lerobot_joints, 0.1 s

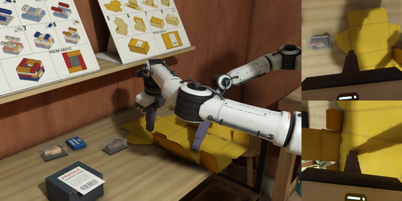R joints 97 18 -108 84 -61 45 -127, 493 77 17, 0 56 -83, 0 -83 -56, 0. L joints 98 22 -97 57 98 -76 33, 655 149 68, 21 -14 -97, -3 -99 14, 0. Torso joints 330. Base. Camera -82 975 618, 62 -69 -37, -74 -67 1
{"right_j1.pos": 97.3, "right_j2.pos": 18.2, "right_j3.pos": -108.5, "right_j4.pos": 84.4, "right_j5.pos": -60.8, "right_j6.pos": 45.2, "right_j7.pos": -126.9, "right_grip.pos": 0, "left_j1.pos": 97.5, "left_j2.pos": 22.1, "left_j3.pos": -96.7, "left_j4.pos": 56.9, "left_j5.pos": 97.8, "left_j6.pos": -75.8, "left_j7.pos": 33.5, "left_grip.pos": 0, "t1.pos": 329.9, "forward.pos": 0.0, "left.pos": 0.0, "turn_left.pos": 0.0}

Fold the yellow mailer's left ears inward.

{"right_j1.pos": 96.6, "right_j2.pos": 17.7, "right_j3.pos": -109.0, "right_j4.pos": 83.8, "right_j5.pos": -61.2, "right_j6.pos": 44.8, "right_j7.pos": -127.0, "right_grip.pos": 0, "left_j1.pos": 97.0, "left_j2.pos": 22.2, "left_j3.pos": -96.5, "left_j4.pos": 55.5, "left_j5.pos": 97.8, "left_j6.pos": -75.7, "left_j7.pos": 32.0, "left_grip.pos": 0, "t1.pos": 329.4, "forward.pos": 0.0, "left.pos": 0.0, "turn_left.pos": 0.0}
